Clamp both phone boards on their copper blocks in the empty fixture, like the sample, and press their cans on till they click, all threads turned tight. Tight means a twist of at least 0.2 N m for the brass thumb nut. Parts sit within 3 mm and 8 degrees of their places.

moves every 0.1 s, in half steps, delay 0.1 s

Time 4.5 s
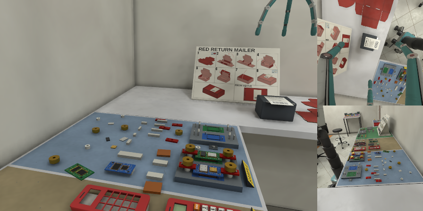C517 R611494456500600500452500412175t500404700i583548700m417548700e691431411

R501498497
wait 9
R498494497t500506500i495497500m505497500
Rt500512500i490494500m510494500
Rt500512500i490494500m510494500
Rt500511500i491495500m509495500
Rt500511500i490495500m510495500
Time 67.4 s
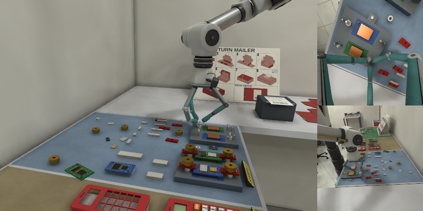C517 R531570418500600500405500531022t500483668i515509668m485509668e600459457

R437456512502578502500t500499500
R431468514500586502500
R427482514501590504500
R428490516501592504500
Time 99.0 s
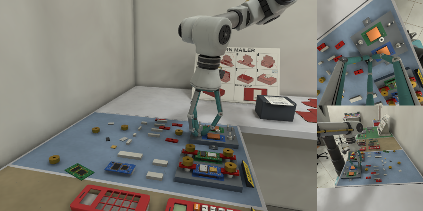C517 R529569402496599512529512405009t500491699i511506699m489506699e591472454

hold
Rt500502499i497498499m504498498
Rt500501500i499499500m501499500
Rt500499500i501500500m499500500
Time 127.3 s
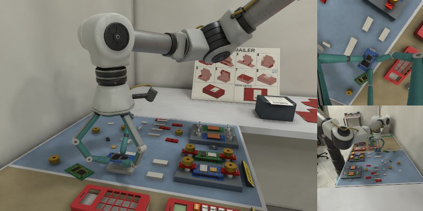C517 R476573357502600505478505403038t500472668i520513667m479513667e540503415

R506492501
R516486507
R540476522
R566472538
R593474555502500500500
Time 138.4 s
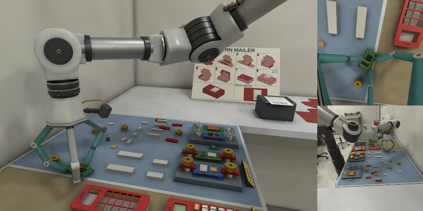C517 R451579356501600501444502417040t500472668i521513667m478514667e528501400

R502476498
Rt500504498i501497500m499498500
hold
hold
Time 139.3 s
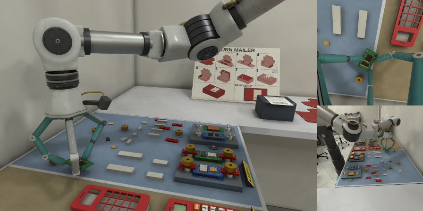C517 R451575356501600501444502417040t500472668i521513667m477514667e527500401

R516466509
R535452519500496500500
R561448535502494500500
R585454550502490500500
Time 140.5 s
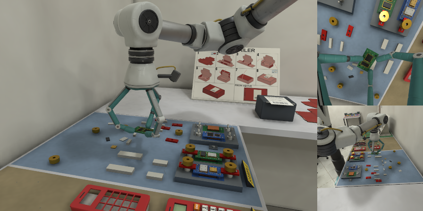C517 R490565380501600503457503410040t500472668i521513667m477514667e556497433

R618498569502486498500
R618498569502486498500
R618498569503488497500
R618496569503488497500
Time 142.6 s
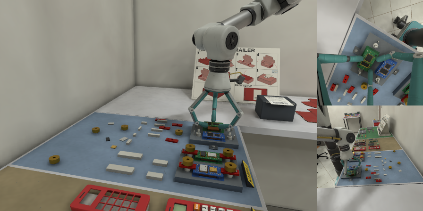C517 R543573413501600507477507403040t500472668i521513667m477514667e606463456

hold
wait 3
R502498498
R502502498498500502500
R502504498499502504500
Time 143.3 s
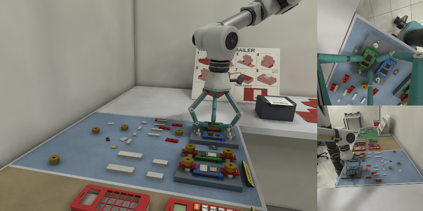C517 R543574413501600506477506403040t500472668i521513667m477514667e606463456

R502506498
R502506498
hold
R500502498
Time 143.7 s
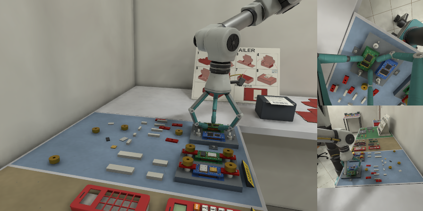C517 R543575413500600506476506403040t500472668i521513667m477514667e606462456

R501500496
hold
R503500495
R503500497
hold
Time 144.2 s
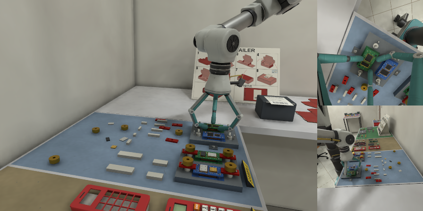C517 R543575413500600506476506403040t500472668i521513667m477514667e606463456

R502498500
R502500500
R500502498
hold
hold
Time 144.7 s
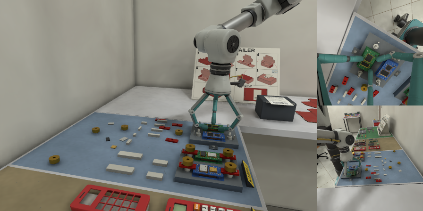C517 R543576413500600506476506403040t500472667i521513667m477514667e606463456

hold
Rt500503499i500498500m500498500
Rt500501500i500499500m500499500
Rt500499500i501500500m499500500
Rt500498500i501501500m499501500
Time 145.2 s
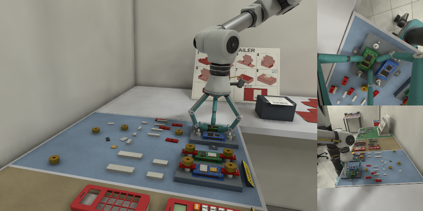C517 R543576413500600506476506403040t500472668i521513667m477514667e606463456

Rt500497501i502501500m498501500
Rt500498501i502501500m498501500
hold
R502494498500498500500
R498488498500492500500t500503499i498498500m502498500
R487476505500476500500t500508499i496497500m504497500
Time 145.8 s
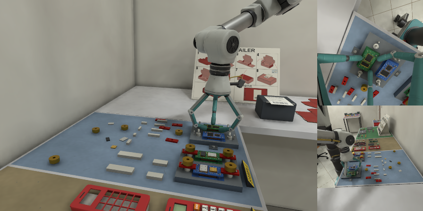C517 R543576413500600506477505403044t500470668i523514667m475515667e606463456

R474466512500458498500t500510499
R460462521497438497500t500505500i496498501m504498501
R452468525497424497500t500503500i497498500m504498500
R447478528497416497500i499499500m501499500
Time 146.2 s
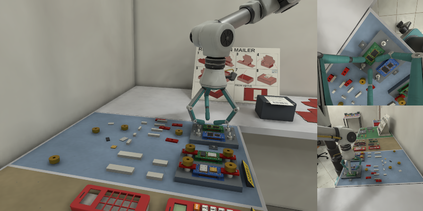C517 R539571415500600505501505400032t500479667i519511668m480512668e606462456

R447488528497414497500t500504499i498498499m502499499
R445494529498414498500t500501500i499499500
R445498529498414498500t500502499i497498499m503498499
R445500529498414498500t500499501i500501501m501499501
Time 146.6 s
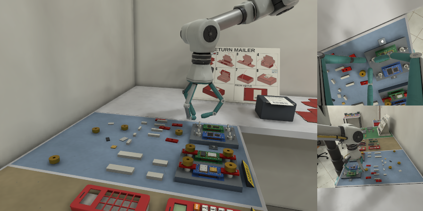C517 R529569421500600503548502412026t500481667i517509667m482511667e603464456

R447502528498414498500
R447506528498412500500
R449510528498414500500i501500500e472518496
R452518525498420500500
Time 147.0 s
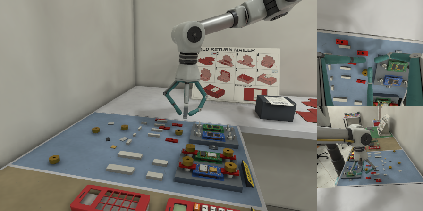C517 R519571426500600501587500451027t500480668i517510668m483510668e598469455

R458524522498430500500
R471524515500450500500
R483518508500470502500
R495510503
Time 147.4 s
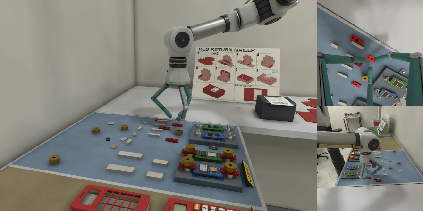C517 R514574429501600500598499480027t500480668i517510668m483510668e594472454

hold
hold
hold
hold
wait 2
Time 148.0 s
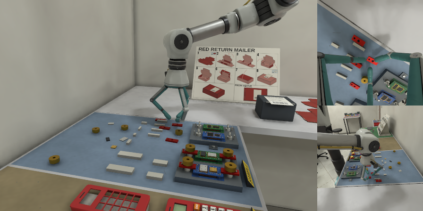C517 R513575430500600500599500484027t500480668i517510668m483510668e594473454

R501500496
R501502496
R501508496
R502514498
R502518498
R502520498
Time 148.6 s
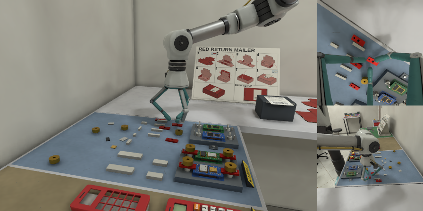C517 R513577430500600500599500484027t500480668i517510668m483510668e593474454

R502520498
R502518498
R502512498
hold
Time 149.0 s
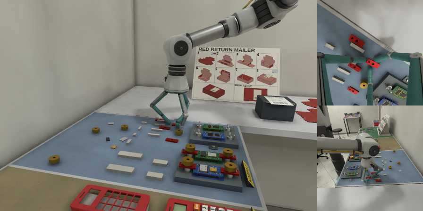C517 R513581430500600500599500484027t500481668i517510668m483510668e593476453

Rt500499500
Rt500502501i497499500m503499500
Rt500504501i495498500m505498500
hold
Rt500505500i496497500m504497500
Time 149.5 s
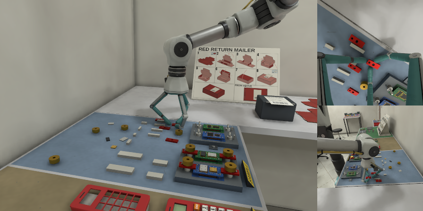C517 R513581430499600500599501484020t500484667i514508668m486508668e593476453

Rt500501499i498499498m502499498
Rt500503497i495497496m505497496
Rt500506496i491495494m509495494
hold
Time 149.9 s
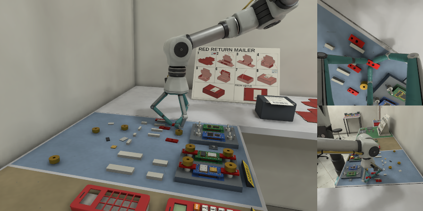C517 R513581430500600500599500484016t500486666i513507667m487507667e593476453

Rt500505498
R502496498
R502492498
R502486498
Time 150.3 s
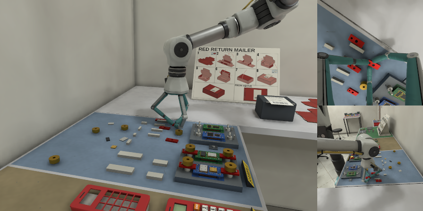C517 R513581430500600500599500484013t500490664i513505666m487505667e593476453

R502480498
R502474498
R502472498
R502472498
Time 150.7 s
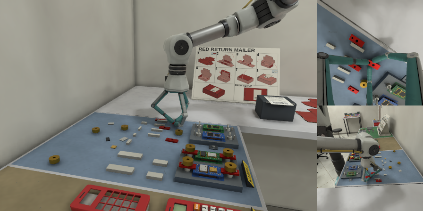C517 R513579430500600500599500484013t500490664i513505666m487505667e593475454

R502476498t500502499i491498496
hold
Rm510498496
hold
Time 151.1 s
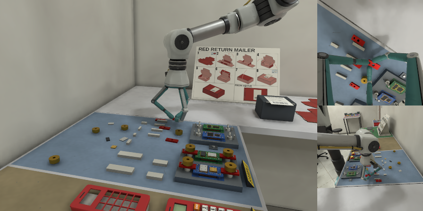C517 R513575430500600500599500483013t500490664i513505666m487505667e594473454

hold
R503494495500494500500
R509492494500484500500i490498495
R520484489500464500500m510498495
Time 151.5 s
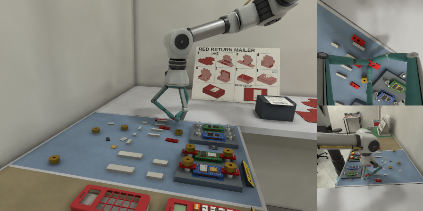C517 R513575430500600500599500485013t500490664i513505667m487505667e594473454

R532478487500444500500
R539472483500426498500
R543470480500416498500
R545474480500412498500
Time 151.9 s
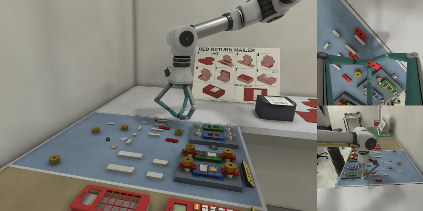C517 R517572428500600500599500511013t500490664i513505666m487505667e596469455

R547480479498410498500
R547486479498410498500
R547492479498410498500
R547496479498410500500
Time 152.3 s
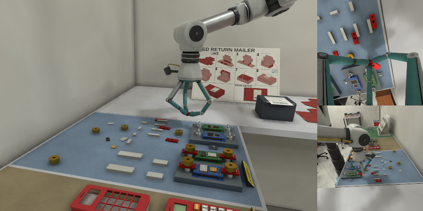C517 R526569425501600500577499563013t500490664i513505666m487505667e602463457

R547498479498410500500i490499496
R547498479498410500500
R547498479498410498500
R547498479498410498500
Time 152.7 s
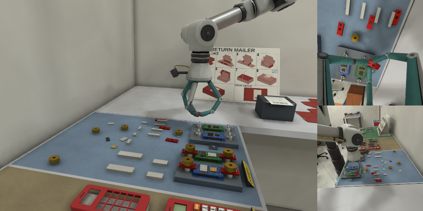C517 R532569422501600499542500591013t500490664i513506667m487505667e604460457

R547498479498410498500
R546498477498410500500m510499495
R546498477498410500500
R547500479498410500500
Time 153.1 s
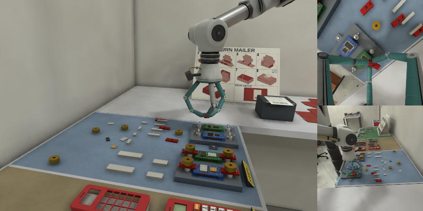C517 R540569419502600499491501600013t500490664i513506667m487506667e607456457

R547500479496410499500
R547500481496410499500
R547498479496410499500
R547498479498410500500
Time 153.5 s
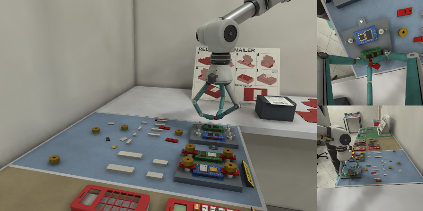C517 R547569416503600499443503582013t500490664i513506667m487506667e610452457

R547498479498412500500m511499495
R541500480498418500500
R537500483498430498500
R526500486498450498500i489499495
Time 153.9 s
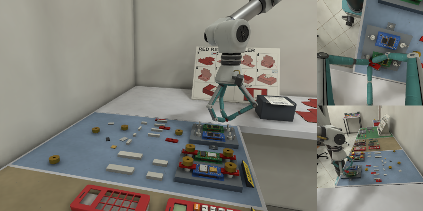C517 R555569413503600499410503544013t500491664i513506667m487506667e612448457

R516502490498470498500
hold
hold
R501500496
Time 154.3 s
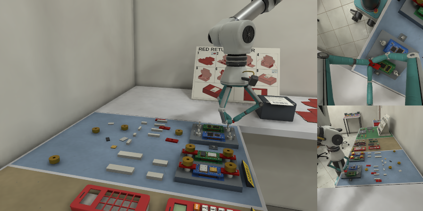C517 R558570412504600499403505522013t500491664i513506667m487506667e613447457

hold
hold
hold
R502498498
R502498498500500502500t500501500
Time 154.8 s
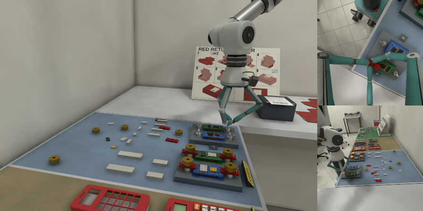C517 R558570412505600499403505522013t500491664i513506667m487506667e613447457

hold
Rt500501500
Rt500500499
hold
